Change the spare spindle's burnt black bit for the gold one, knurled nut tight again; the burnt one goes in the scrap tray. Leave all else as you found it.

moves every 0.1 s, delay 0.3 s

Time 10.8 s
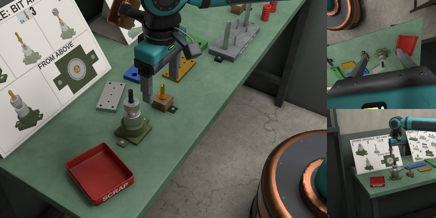C545 R498640410501600499441500420083

R474505525501517500500
R483503517
R490502510
hold
hold
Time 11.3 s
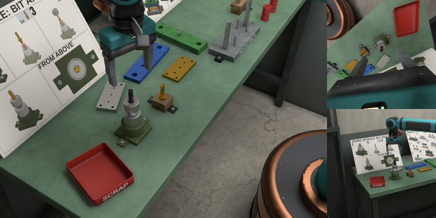C545 R482644425500600500420500440083

hold
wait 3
R502497499
R503497499
hold
hold
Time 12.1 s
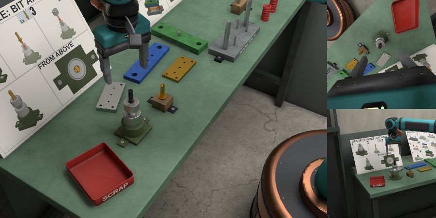C545 R480644426500600500418500442083

hold
R502500499500502501494
R503506499500508501500
R506514499500516501482
R507526499500521500500
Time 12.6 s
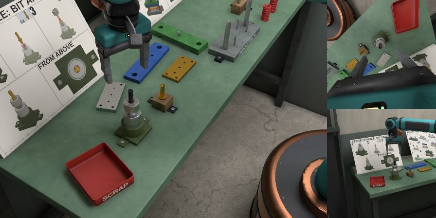C545 R480644426500600500418500442081

R507537499500524500500
R506545499500525500500
R504547499500525500500
R503543499500521500500
R502537499500517500500
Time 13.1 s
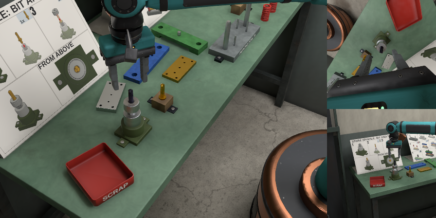C545 R482653426500600500407500463059

R502527499
R502518500
R502510500500502500500
hold
hold
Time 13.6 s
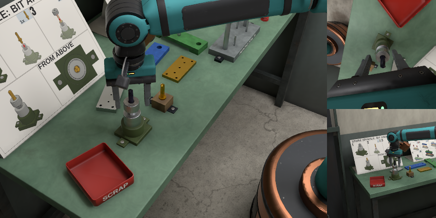C545 R483669426500600500401500487059

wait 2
R500498500
R499498501500500500460
R499498501500500500460
R500499500500500500460
R503499500500500500463
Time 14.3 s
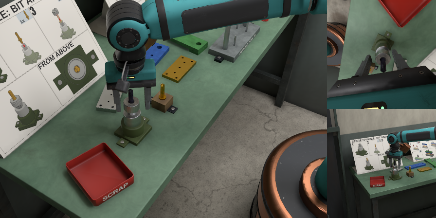C545 R483671426500600500401500488059

R503499500500496500500
R503499500500477501500
R503499500500455501500
R503499500500438501500
R503499500500430501500
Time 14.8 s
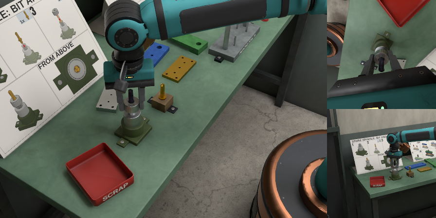C545 R482671426500600500401500487037

R502499500500427500500
R502499500500426500500
R502499500500425500500
R502499500500425500500
R502499500500425500500
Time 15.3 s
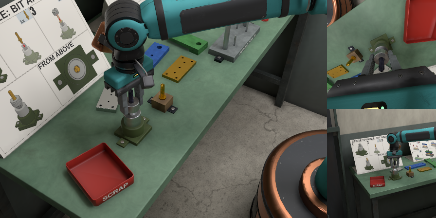C545 R482671426500600500437500422037

R502499500500425500500
R502498499500425500500
R502498499500425500500
R502498499500425500500
R502497499500426500500
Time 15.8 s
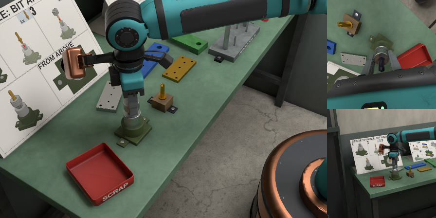C545 R482671426500600500533500406037

R502497499500426500500
R503497499500426500500
R503496499500425500500
R503496499500425500500
R503496499500426500500
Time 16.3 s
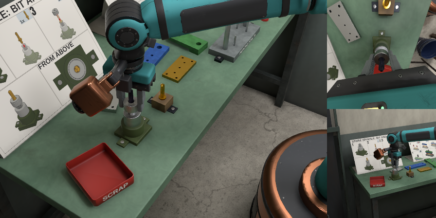C545 R482671426500600500598500480037

R503495499500426500500
R503495499500426500500
R503495499500429500500
R504495499500448500500
hold
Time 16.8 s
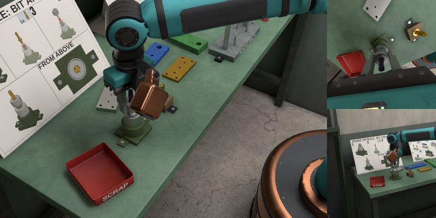C545 R482671426499600500568500573037

hold
R504495499500496499500
hold
hold
hold
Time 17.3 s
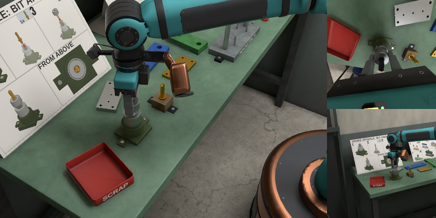C545 R482670426499600500510500599037

R503495499500523499516
R503496499500547499500
R503496500500566500500
R500500500500573500500
R500501500500575500500
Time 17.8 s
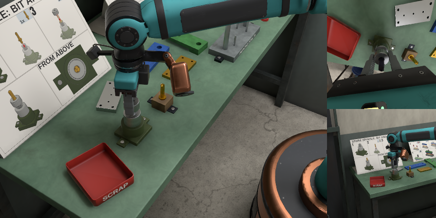C545 R482670426499600500513500599041

R500500500500576500500
R501500500500576500500
R501500500500576501500
R501499500500576501500
R501499500500576501500
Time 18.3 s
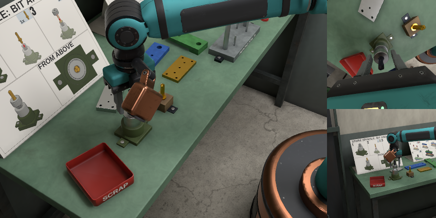C545 R482670426500600500588500547053

R501498500500576501500
R501499499500576501500
R501499499500576501500
R501499499500576501500
R501498500500576500500
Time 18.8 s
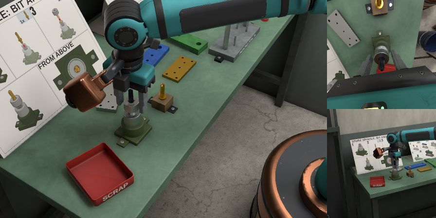C545 R482670426500600500585500447053

R502498500500576500500
R502498500500576500500
R502499499500576500500
R501499499501576500500
R501499499501576500500
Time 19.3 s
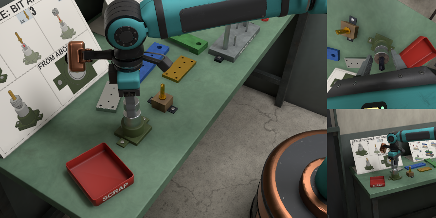C545 R482670426500600499496499400053

R501499500500576500500
R501498500500576500500
R501498500500576499500
R501498500500576499500
R501499499500576499500
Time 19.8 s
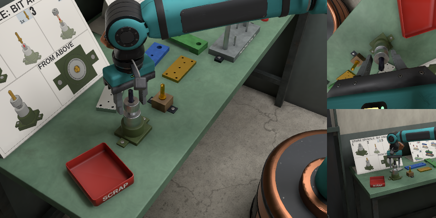C545 R482670426499600500412499453053

R502499499500576500500
R502499499500576500500
R501499500500572500500
R501498500499553500500
hold
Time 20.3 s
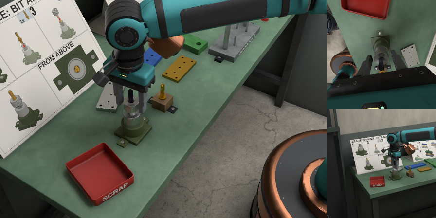C545 R482670426500600500415500553053

hold
R502498500500504500460
R501499500500501500460
R501499499500500500460
R501499500500500500463
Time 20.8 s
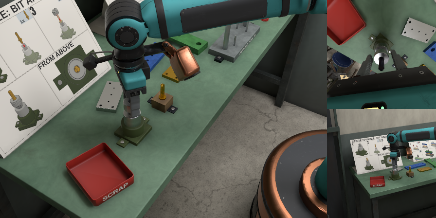C545 R482670426500600500466500594053

R501499500500496500500
R501499500500477500500
R501499500500454500500
R501499500500437500500
R501499500500429500500
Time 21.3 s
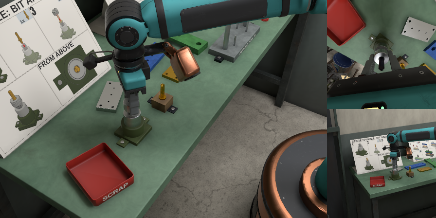C545 R482670426500600500467500594037

R501499500500426500500
R501499500500424500500
R501499500500424500500
R501499500500424500500
R501499500500424501500
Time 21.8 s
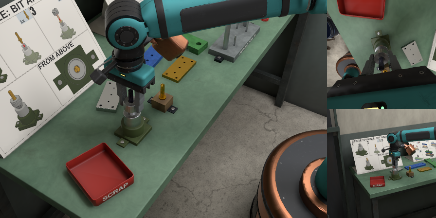C545 R482670426500600500410500544037

R501499500500424501500
R501499500500424501500
R501499500500424501500
R501499500500424501500
R501498500500424501500
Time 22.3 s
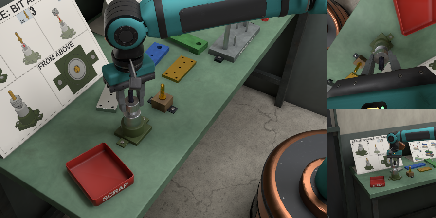C545 R482670426500600500417500444037

R501498500500424501500
R501498500500424501500
R501497500500423501500
R501497500499423501500
R501497500499424500500
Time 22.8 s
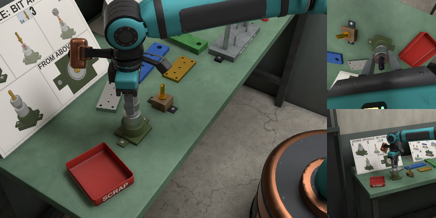C545 R482670426500600500507500400037

R501496500500424500500
R501496500500424500500
R501496500500424500500
R501495500500424500500
R501495500500428500500
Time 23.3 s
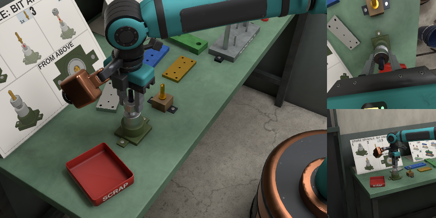C545 R482670426500600500590500456037

R501495500500447500500
R501495500500469500500
hold
hold
hold
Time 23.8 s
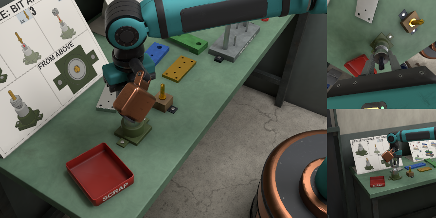C545 R482670426500600500586500551037

hold
R501495500500524500516
R501496500500547500500
R501498500500566500500
R501500499500573500500
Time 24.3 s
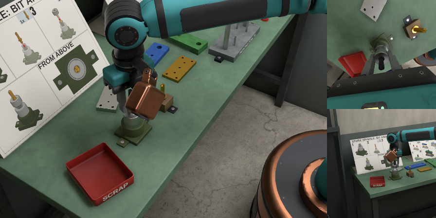C545 R482670426500600500580500561037

R501500499500575501500
R502500499500576501500
R502500500500576501500
R502500500500576500500
R501500500500576500500
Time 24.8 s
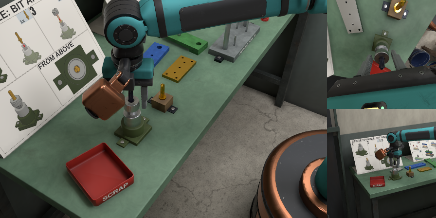C545 R482669426500600500599500486053

R501500499500576500500
R501499499501576500500
R501499500501576500500
R501498500501576500500
R501499500500576500500
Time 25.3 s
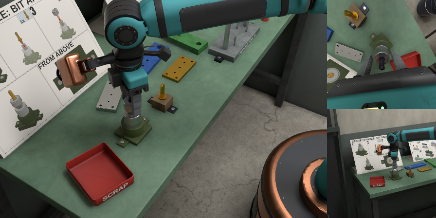C545 R482670426500600499537499407053

R502498499500576500500
R502498499500576500500
R502498499501576500500
R501499500501576500500
R501499500500576499500
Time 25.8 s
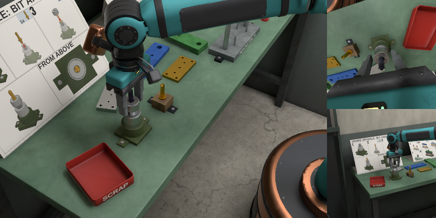C545 R482670426500600499438499421053

R501499500500576499500
R501499500500576499500
R501499499500576500500
R501498499500576500500
R502498499500572500500
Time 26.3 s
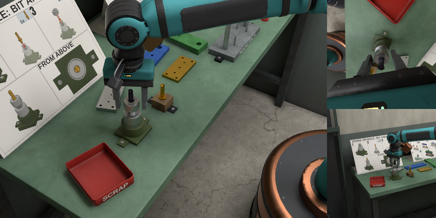C545 R482670426500600500401500514053

R502498500500553500500
R501499500
R501499500499513500500
R501499500499504500460
R501499500499501500460
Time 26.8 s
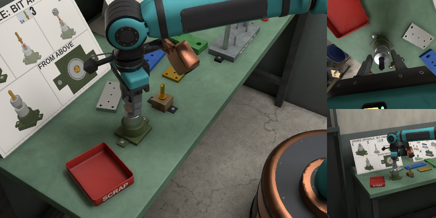C545 R482670426500600500457499590053

R502498500500500500460
R501498500500500500490
R501498500500496500490
R501498500500477500490
R501498500500454500500
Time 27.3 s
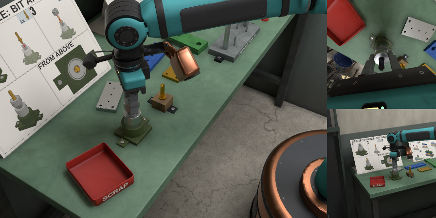C545 R482670426500600500468500595038

R501498500500436500500
R501498500500428500500
R501498500500426500500
R501498500500425500500
R501498500500424500500
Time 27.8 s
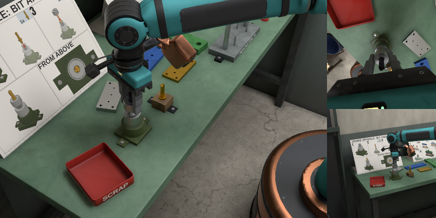C545 R482670426500600500427500569038

R501498500500424500500
R501498500500424500500
R501498500500424501500
R501498500500424501500
R501498500500424501500
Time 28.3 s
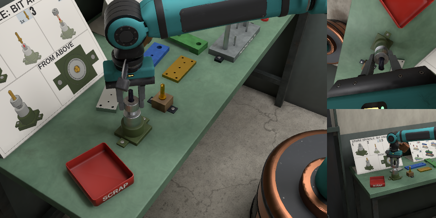C545 R482670426500600500404500472038

R501498500500424501500
R501498500500423501500
R501498500500423500500
R501498500500424500500
R501498500500424500500
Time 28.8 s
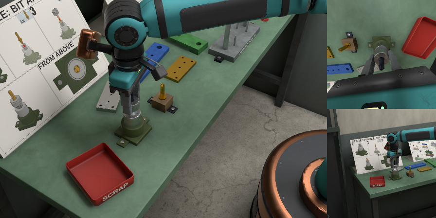C545 R482670426500600500476500403038

R501498500500424500500
R501497500500424500500
R501497500500424500500
R501497500500424500500
R501496500500424500500
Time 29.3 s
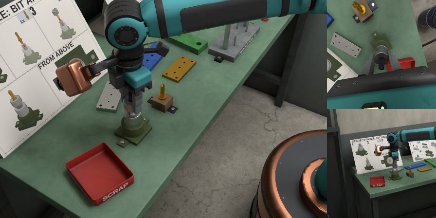C545 R482670426500600500572500431038

R501496500500424500500
R501496500500424500500
R501495500500424500500
R501495500500424500500
R501495500500424500500
